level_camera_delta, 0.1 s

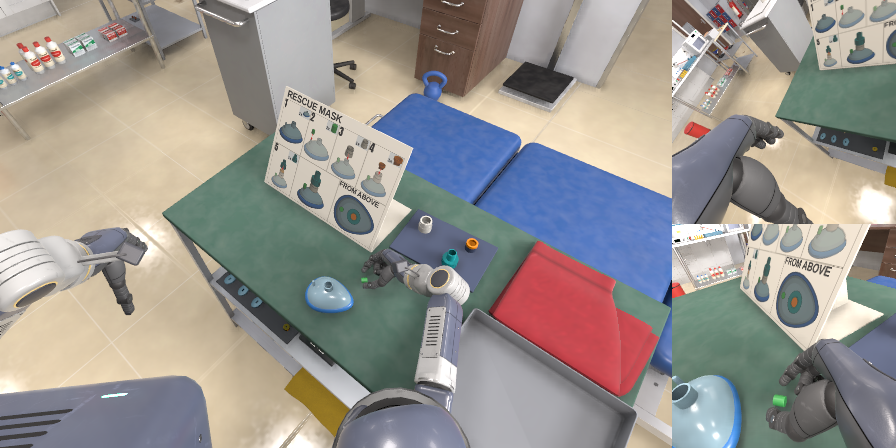R 36 864 501, -70 71 -3, -3 0 100, 17, tips 15 24 124, 15 69 126, 6 43 75, -10 40 66, -21 39 60. L -365 557 335, 0 100 0, 16 0 -99, 96, tips 15 12 123, 21 -106 124, 4 -106 125, -13 -107 122, -28 -104 102. Base. Camera 888, -4 79 61, 100 5 0

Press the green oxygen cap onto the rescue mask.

R500510500500500500501t500500500i500500500m500500500r500500500l500500500 L500500500 B500500500
